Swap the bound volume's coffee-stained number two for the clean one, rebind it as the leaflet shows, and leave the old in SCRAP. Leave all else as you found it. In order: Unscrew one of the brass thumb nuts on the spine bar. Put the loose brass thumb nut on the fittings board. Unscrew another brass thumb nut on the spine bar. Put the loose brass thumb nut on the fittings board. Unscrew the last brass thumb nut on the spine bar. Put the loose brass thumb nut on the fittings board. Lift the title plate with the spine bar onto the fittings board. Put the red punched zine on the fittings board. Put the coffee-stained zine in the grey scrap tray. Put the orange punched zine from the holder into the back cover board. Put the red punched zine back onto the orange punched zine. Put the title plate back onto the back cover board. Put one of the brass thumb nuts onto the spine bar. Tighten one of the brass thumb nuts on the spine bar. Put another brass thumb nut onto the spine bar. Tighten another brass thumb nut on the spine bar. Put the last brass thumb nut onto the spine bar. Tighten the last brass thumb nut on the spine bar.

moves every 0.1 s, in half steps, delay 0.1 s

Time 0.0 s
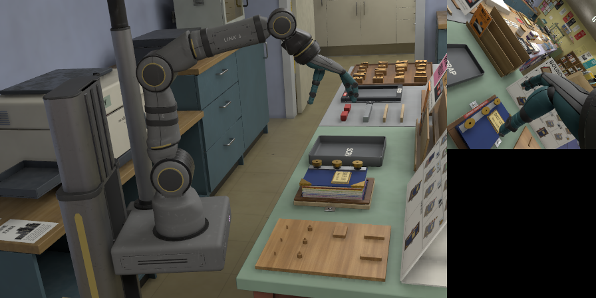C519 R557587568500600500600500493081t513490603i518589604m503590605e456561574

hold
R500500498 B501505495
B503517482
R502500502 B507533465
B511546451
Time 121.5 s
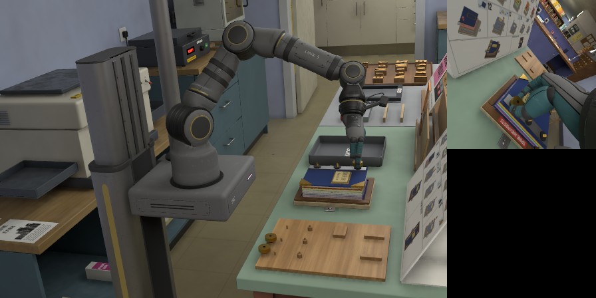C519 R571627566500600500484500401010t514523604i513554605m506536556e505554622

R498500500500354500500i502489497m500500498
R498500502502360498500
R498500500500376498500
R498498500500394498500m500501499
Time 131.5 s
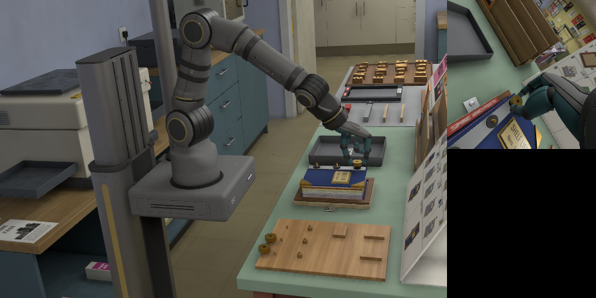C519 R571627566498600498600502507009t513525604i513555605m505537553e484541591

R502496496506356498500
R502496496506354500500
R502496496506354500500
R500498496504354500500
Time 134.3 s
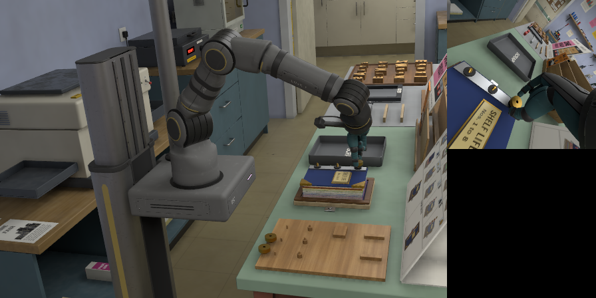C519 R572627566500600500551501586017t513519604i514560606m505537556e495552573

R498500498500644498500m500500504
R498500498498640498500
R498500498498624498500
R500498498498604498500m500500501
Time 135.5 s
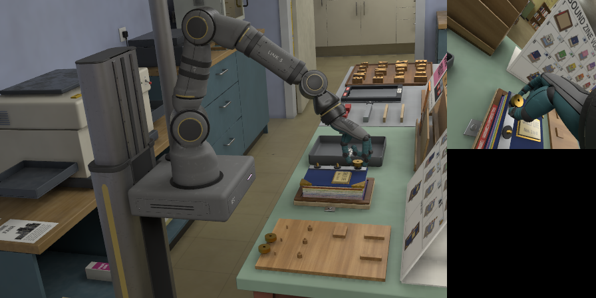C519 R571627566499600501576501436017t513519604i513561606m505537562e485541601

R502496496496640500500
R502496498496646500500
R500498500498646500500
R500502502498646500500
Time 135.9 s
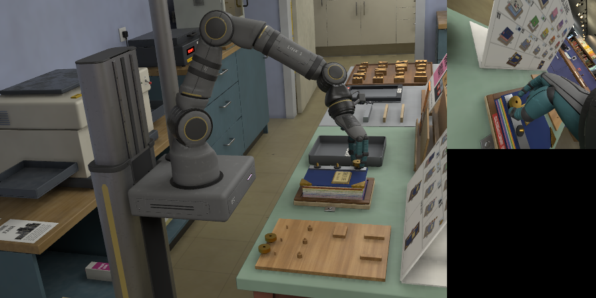C519 R571626565500600501517501401017t513519604i513561606m505537562e496545608

R500502504500646500500
R500504504500646500500
R500502502502646500500
R500504502502638502500
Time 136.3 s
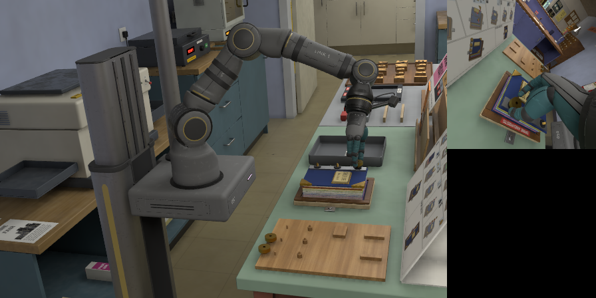C519 R571626566501600499441500419017t513519604i513561606m505537562e512557611

R500502500504622502500
R500502500504594502500
hold
R498502500502528500500
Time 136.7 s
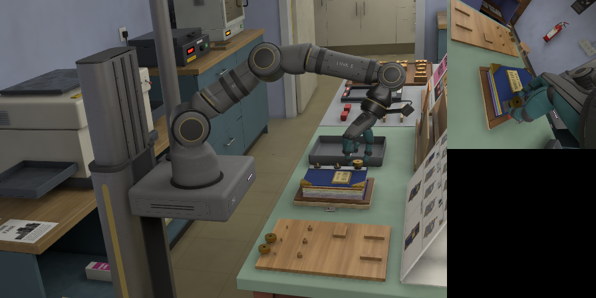C519 R572626566500600499403500474017t513519604i513561606m505537562e524570604

hold
hold
hold
hold
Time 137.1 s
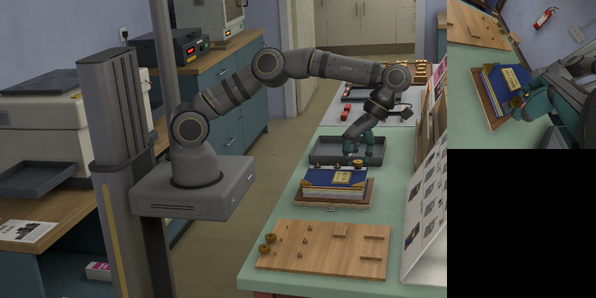C519 R571627566500600499401500487017t513519604i513561606m505537562e525572602

Rt500504501i500494500
R500498498502498500500
R500498498500494500500t500504500i500493499
R500500498500492500500t499506500i500493500
R500500498500486500500t499503499i500496499
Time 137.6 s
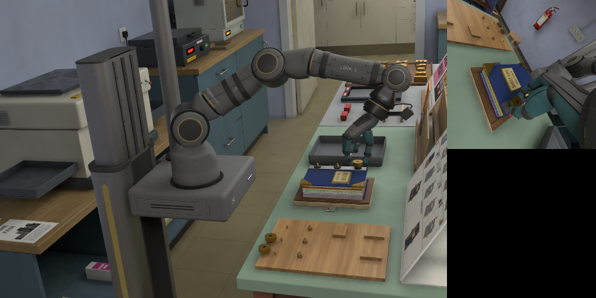C519 R571627566500600500401500486012t513521605i513556606m505537562e525572601

R500500498500478500500t500508498i501491498m500500499
R500500498500458500500t501513496i503486495m500500497
R500500500500434500500t501514496i503485495
R500498500500404500500t501515496i503484495m500500497
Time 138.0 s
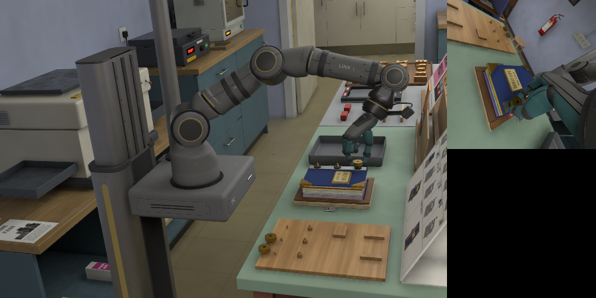C519 R571627566500600500403500475010t513523605i513555606m505537561e524570603

R500498498500380500500i502485495m500500497
R500498498500364500500
R500498498500356500500m500500497
R500498500500354500500
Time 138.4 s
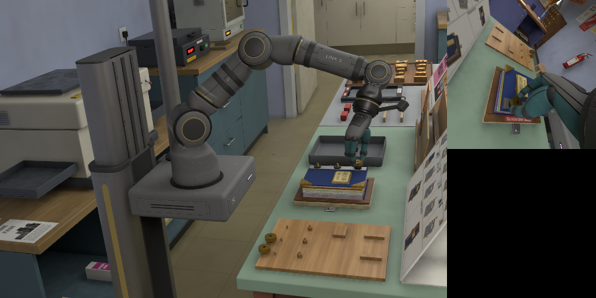C519 R571627566500600500432500427010t513523605i513554605m505537558e515560610

R498500500500354500500
R500500500500354500500m500500498
R500500502500354500500
R500500502500354500500
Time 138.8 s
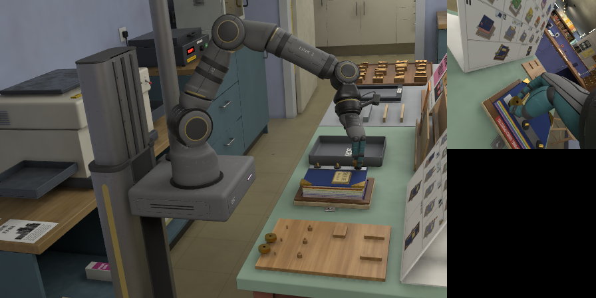C519 R571627566500600500504500400010t513523605i513554605m505537555e499547610

R498500502500358500500m500501498
R498500502500374498500
R498500500500396498500
R500498496500414498500e476496461
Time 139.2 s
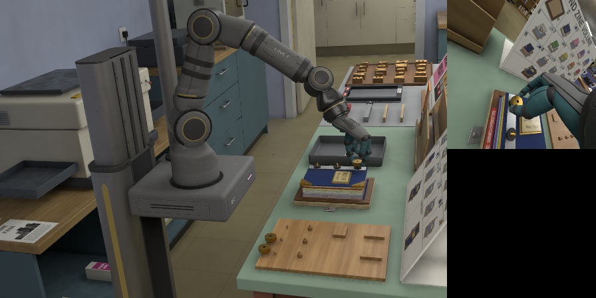C519 R571627566498600500572501431010t513524605i513555605m506538553e486541602

R500500496500422498500
R500500496500422498500
R500500496502420498500e500504452
R502498496502418498500
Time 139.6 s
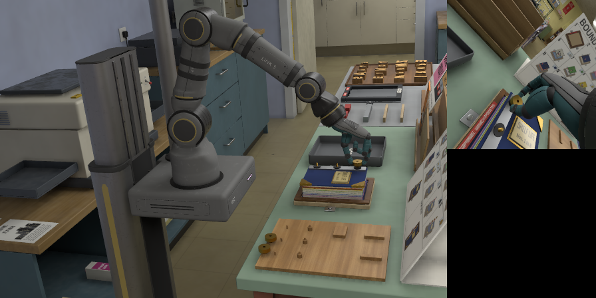C519 R571627566499600499596501471009t514525604i513555606m506538553e483541597

R502498496504404498500
R504498498504384498500
R504498498506368498500e544538410
R504498498506358498500
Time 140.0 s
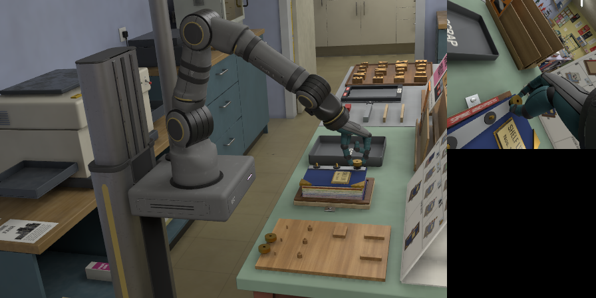C519 R571627566499600498598502520009t514525605i513555605m506538553e485542589

R502498498506356500500
R502498496504354500500
R500500496504354500500
R500500496504354502500
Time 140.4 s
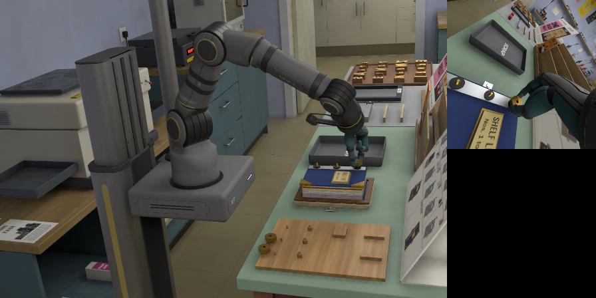C519 R571627566500600498556501583010t514524605i513554605m506538553e494550575

R500500496504354502500
R500500496502356502500
R500500496502368502500
R500500498502384504500
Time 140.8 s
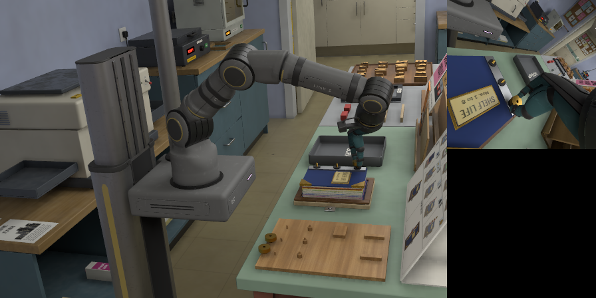C519 R571627566501600499481501598010t513524605i513554605m506538553e507564568

R500496498500414504500
R500492498500442504500
R498490498500468502500
hold
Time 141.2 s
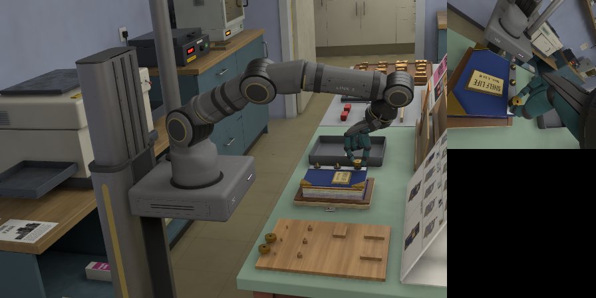C519 R572626566500600499433501574010t513524605i513554605m506538553e517573571

hold
hold
hold
R490488492500512500500
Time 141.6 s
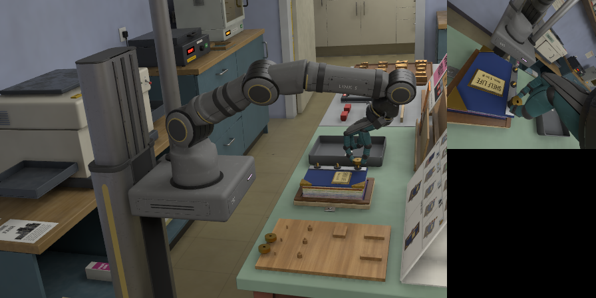C519 R571626566500600499428500570010t513524605i513554605m506538553e518574572

R475478479500530500500
R446474456500562500500
R419480434502592500500
R399488418502616500500
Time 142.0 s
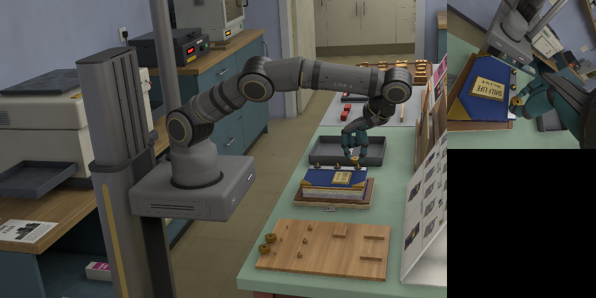C519 R568623563500600499437501578010t513524605i513554605m506538553e513570569

R392492411502626500500
R388494409500630500500t503514496
R388496409500630500500
R388502409500632500500
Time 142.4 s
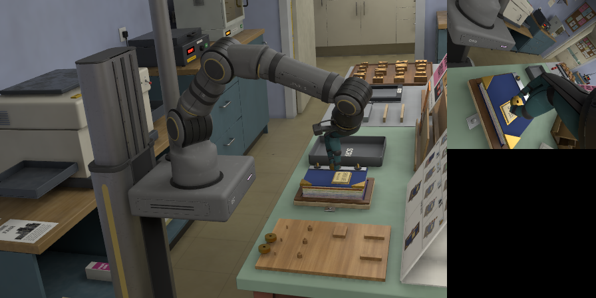C519 R553622550500600500496500600010t513524605i513554605m506538553e494556566

R390510411500634500500
R396526415500636500500
R401542420500636500500
R409554426500632500500
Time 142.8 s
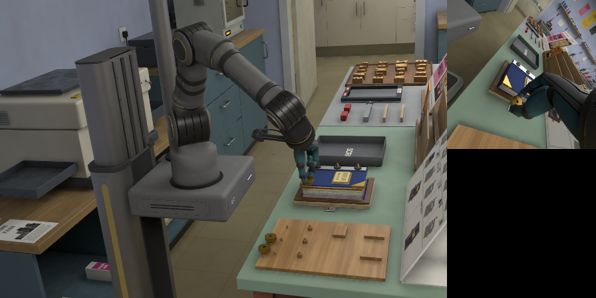C519 R536623537500600500563500577010t514524605i513554605m506538553e479546573

R421562435500622500500
R442564451500596500500
R463562470500570500500
R483550485500540500500
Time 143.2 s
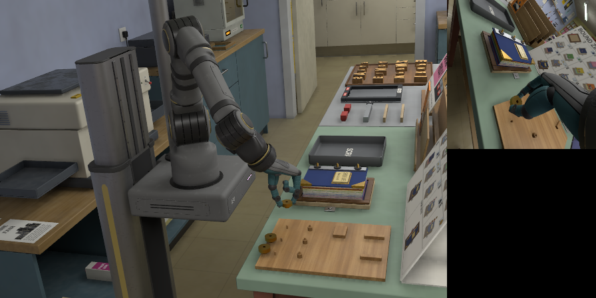C519 R523632526500600500598500521010t514524605i513554605m506538553e473543578

R492536494
R498520498500508502500
hold
R502504500
